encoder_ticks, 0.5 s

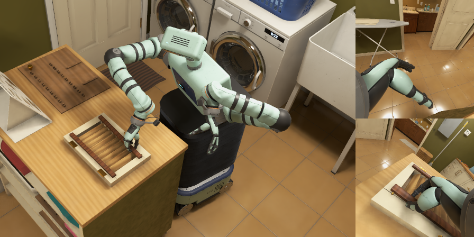R joints 122 25 -84 95 -140 82 -104, 524 155 44, -3 21 -98, 99 16 0, 6, tips 13 26 104, 13 54 105, 6 37 56. L joints 91 132 -26 141 -130 133 -66, 370 398 255, 72 2 -69, 26 -93 25, 81, tips 13 10 103, 18 -89 104, 3 -89 105. Torso joints 100. Base. Camera 1101 1128 1505, -43 -52 -74, -83 55 10
3436,2332,1089,3128,460,2981,867,6,13,26,104,13,54,105,6,37,56,3086,3550,1753,3647,574,3566,1297,81,13,10,103,18,-89,104,3,-89,105,100,0,0,2048

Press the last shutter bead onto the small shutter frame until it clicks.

3444,2335,1092,3131,465,2986,864,0,13,35,102,14,48,103,6,38,53,3087,3552,1754,3648,575,3567,1297,81,13,10,103,18,-89,104,3,-89,105,100,0,0,2048
